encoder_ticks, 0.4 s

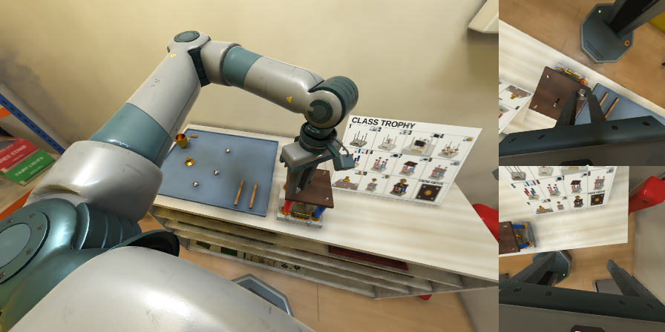R joints 118 59 -93 106 -70 106 -131, 527 -373 355, 0 0 -100, 0 -100 0, 128. L joints 100 23 -90 127 -80 88 155, 427 40 203, 0 0 -100, -78 62 0, 24. Torso joints 683. Head 28 49. Camera 124 34 605, 58 31 -75, 47 -88 0
3394,2724,985,3251,1250,3253,554,128,3186,2307,1029,3490,1136,3050,3814,24,683,2364,2602

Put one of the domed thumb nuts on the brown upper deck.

3394,2724,985,3251,1250,3253,554,128,3160,2318,1008,3492,1097,3042,3804,0,683,2364,2602
